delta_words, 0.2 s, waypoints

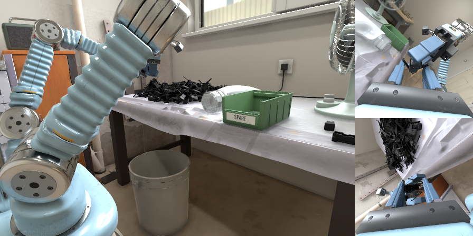R -99 -1 848, -18 63 75, -2 77 -64, 47. L -109 14 842, 65 15 -75, -58 -53 -61, 46. Camera 817, -1 25 97, 100 4 0

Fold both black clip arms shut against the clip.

R down 1 tipaway 0 close 9 L right 1 up 10 away 8 tipaway 0
